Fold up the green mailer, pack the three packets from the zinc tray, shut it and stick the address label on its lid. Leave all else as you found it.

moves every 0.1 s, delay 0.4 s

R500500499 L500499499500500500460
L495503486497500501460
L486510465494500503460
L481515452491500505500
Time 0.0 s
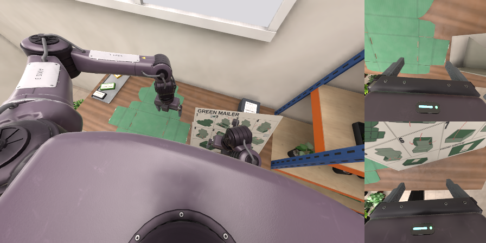C565 R547653283500600500596500473110e558616195 L483651335500600500596500473110e415558323

R500499498 L480515449490499505500
L480514449490499505460e497509496
L480515450490500505468e497509496
L481515450490500505500e497511496
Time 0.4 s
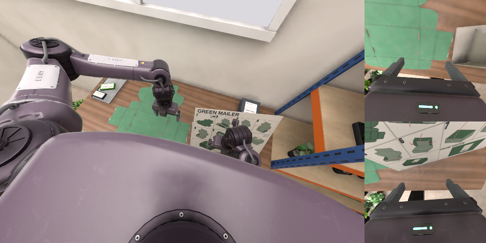C565 R547653283500600500596500473110e558616195 L479654325497600494596501473103e413559322

L481514450490500505500
L480514450490500505500
L480514450490499505500
L486510462492499504500
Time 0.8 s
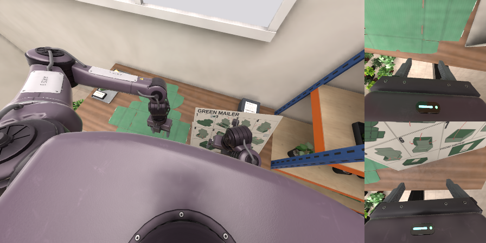C565 R547653284500600500596500473110e558617196 L470661303490597478596504473070e411564320

L494504483
hold
hold
hold
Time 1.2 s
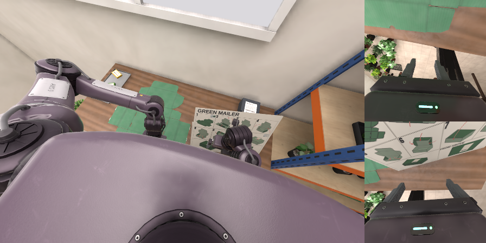C565 R547653284500600500596500473110e558617196 L462668282483592464596507473050e410570318

hold
hold
L500499498
hold
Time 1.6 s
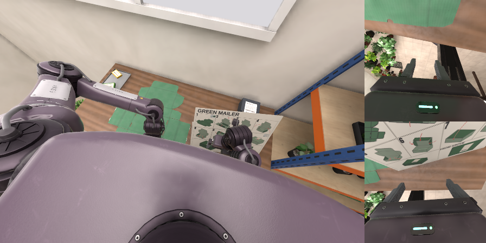C565 R547653284500600500596500473110e558617196 L461668280483591463596507473050e410571317

hold
L501499499
R501500500
R503501502502500498500
R508503506505500496500
R512505511507499494500e518499501
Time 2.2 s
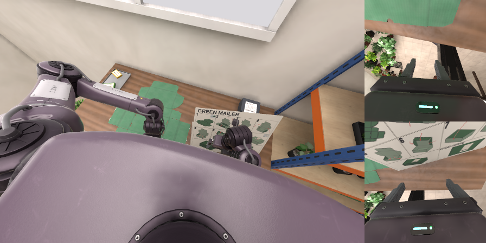C565 R547653284500600500596500473110e558617196 L461668280483591463596507473050e410571317

R516506515510499493500e523498502
R518507518512499492500e532496503
R518507519513498493500e538494504
R517507519514496495500e542490505
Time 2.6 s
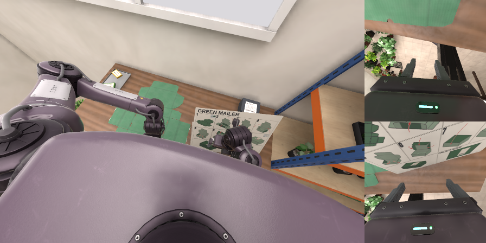C565 R550654286504600504596497473110e562616196 L462668280483591463596507473050e410571317

R516509516513495497500e544486506
R515511511510495499500e545482507
R516512504507495502500e543479507
R517512497504495503500e541476507
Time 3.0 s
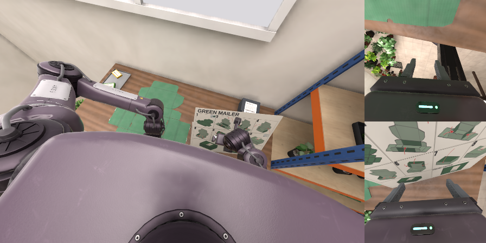C565 R557657295515596523596491474110e576615198 L461668280483591463596507473050e410571317

R519512490501496504500e536474507
R520512486497498505500e532476507
R521511482495500504500e527475508
R521508481494501503500e523476507
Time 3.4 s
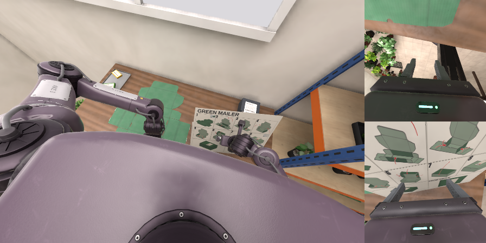C565 R564662299513592537598494481110e596607201 L461668280483591463596507473050e410572317

R519506481493501503500e518480506
R516503485494502502500e513486505
R511501490e507491503
R505500494498500500500e503497502
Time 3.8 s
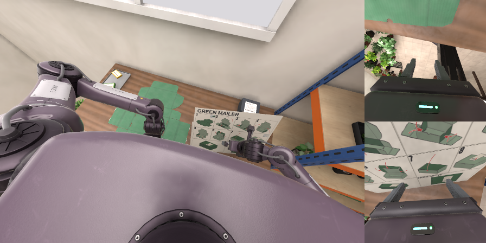C565 R573667293507594533599499483110e611595204 L461668280482591463596507473050e409572317

R501500497499500500500
hold
L499500499
R499499500
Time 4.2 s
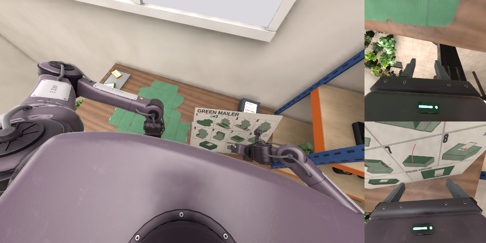C565 R579669287505596526598500481110e617587205 L461668280482591463596507473050e409572317

B499502500
B496508499
B493517498
B489526497
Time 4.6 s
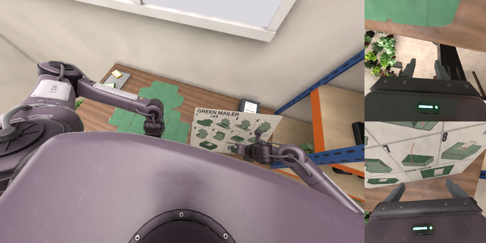C565 R579669287505597525598500481110e617587206 L461668280482591463596507473050e410572317

B485535496
B482542496
B479549495
B477554494
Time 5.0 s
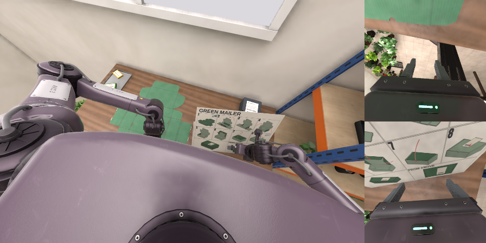C565 R578669287505597525598500481110e617587206 L460668280482591463596508473050e409572317

B476557494
B474560494
B474562494
B474562493
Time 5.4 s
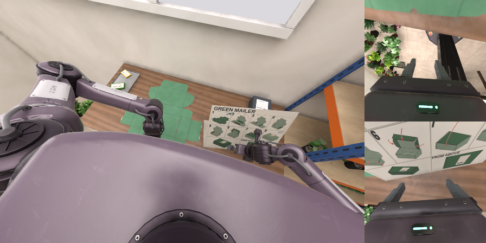C565 R579669287505597525598500481110e620587206 L461668280482591463596507473050e412571317

B474561493
B475558494
B477554495
R501500499 B479549495
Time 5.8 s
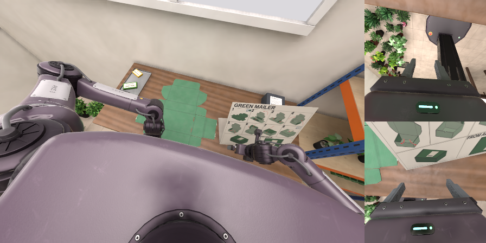C565 R579669287505597525598500481110e621587207 L461668280482591463596508473050e413572317

B481543495
B484536496
B488528497
B492520498
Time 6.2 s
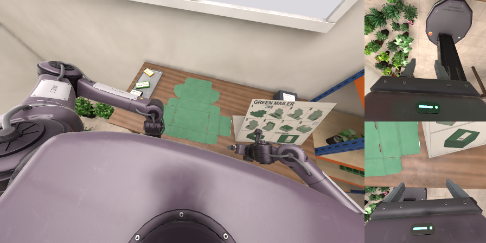C565 R580668287505597525598500481110e621587207 L462668280483591463596507473050e413572317

B495511499
hold
hold
hold
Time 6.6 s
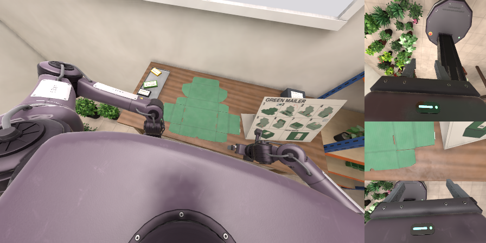C565 R580668288505597525598500481110e620587206 L462668280483591463596507473050e412572317

hold
hold
hold
hold
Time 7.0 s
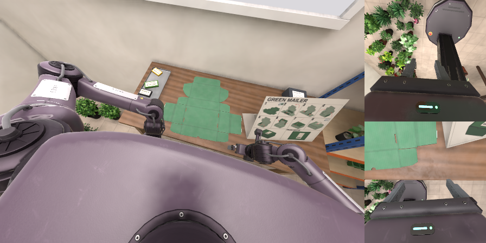C565 R580669287505597525598500481110e617587206 L461668280482591463596507473050e410572317

hold
hold
R500500499 L500500499
R499504499e499506501 L499504499e500505500
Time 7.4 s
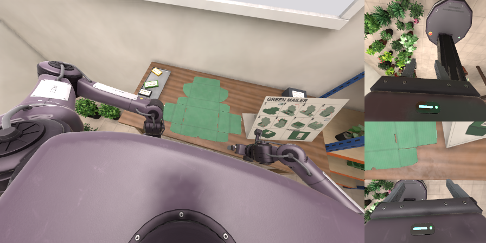C565 R579669287505597525598500481110e618587206 L461668280483591463596507473050e410572317

R499512499e500514501 L499512499e500513500
R499519499e500520501 L499519499e501519501
R500522499e499522500 L500522499e501521501
R500520499e499522500 L500520500e501520500
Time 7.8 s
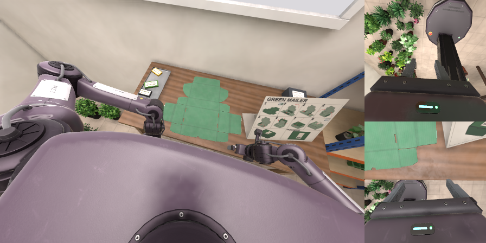C565 R579669287505597525598500481110e617587206 L461668280482591463596507473050e409571317

R500514499e500518501 L500514499e500516500
L499506499
hold
hold
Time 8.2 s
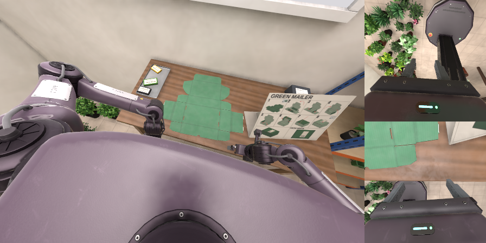C565 R579670287505597525598500481110e617586206 L461669280482591463596507473050e410571317

hold
hold
R495503511500500500460 L511504519507499497500
R491507522500500500460 L522509539514499495500
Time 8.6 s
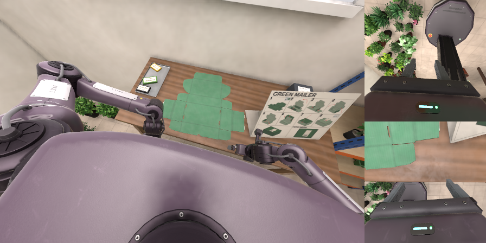C565 R579669287505597525598500481110e617587206 L461668280483591463596507473050e409572317

R489509527500500500460 L527511547517499494500
R490509526500500500460 L527510547517499494500
R489508525500500500460 L526509546517498494500e510499506
R489508524500500500473 L526509545518498493500e510498506
R490508525 L526509545518499493500
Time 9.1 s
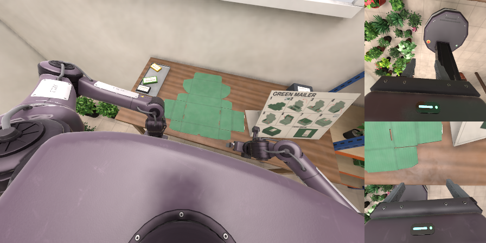C565 R578670292505597525598500481106e614593210 L466670288486595472596507475050e411572318

R490508526501500500500 L526508545517499494500
R490508526 L526508545517499494500
R491507524 L524507542516499494500e510504503
R494503514 L515504525510499496500e507501503
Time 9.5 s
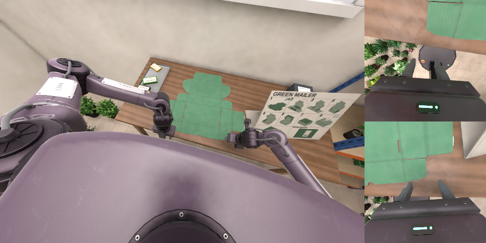C565 R573675303505597525598500481059e607603218 L478675309495600497598504478050e415571320

L504500508
R499499498 L500499499
hold
hold
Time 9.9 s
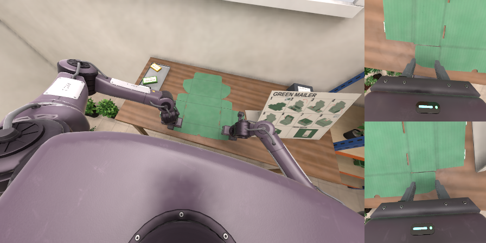C565 R569678315505597525598500481050e601608228 L489678329503597522598501481050e420574321

hold
hold
L499500499
hold
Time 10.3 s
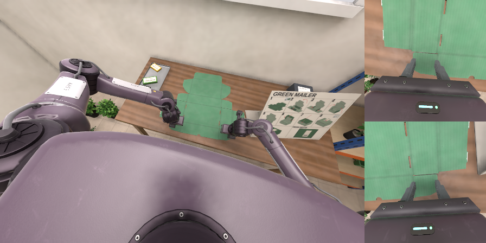C565 R568678316505597526598500481050e601609229 L490679331505597525598500481050e421574322

hold
hold
hold
R500508499 L500508499
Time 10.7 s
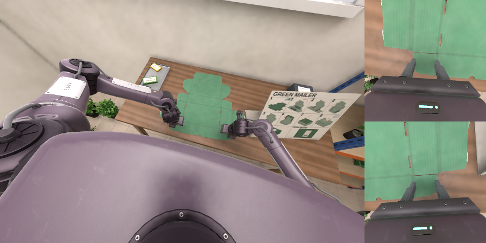C565 R568679316505597525598500481050e601609228 L490679331505597525598500481050e421574322

R500516499 L499516499
R500516499 L499516499
R499510499 L499510499
R500505499 L499505499
R499504498 L498505499500500500500
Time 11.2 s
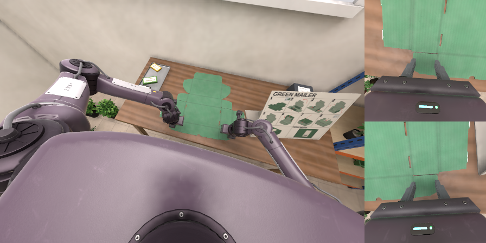C565 R568680316505597525598500481050e601609228 L490680331505597525598500481050e421574322

R493504493499501500500 L493505496500501500500
R486504486499502500500 L487505493500502500500
R480504481499502501500 L481505490499503501500
R478504479499502500500 L478505488499503501500
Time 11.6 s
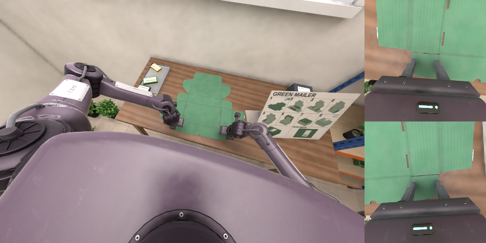C565 R569684317505596526598500481050e602608229 L490684332505597526598500481049e422576322

R478504480499502500500 L479505489499502500500e488495496
R480504481499502501500 L479505488499502500500
R481504482499502501500 L480505489499503501500
R480504481499502500500 L480505489499503501500
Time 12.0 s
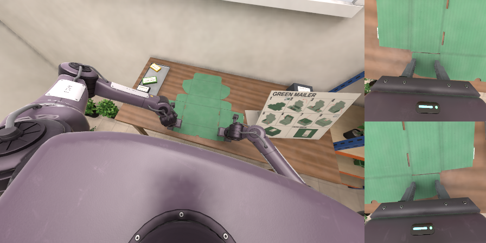C565 R564684313506596526598500478051e600609226 L486684330506596526598500478049e417575320

R480504481499503500500 L480505490499502500500
R482504483 L481505490499502501500
R488504488499501500500 L486505492
R494503494 L492504496
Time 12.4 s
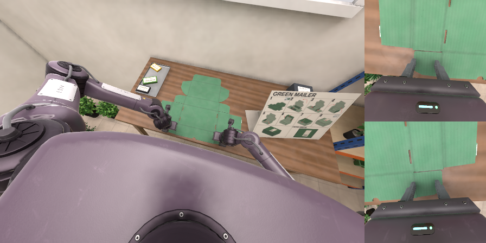C565 R557684306507596526597500475051e599610223 L480684326507596526597500474049e412573318

R497496496 L495497497
R502489497e497501496 L493490499
R521489498e506494492 L483489508
R541495497e516487488 L469494516500499500500
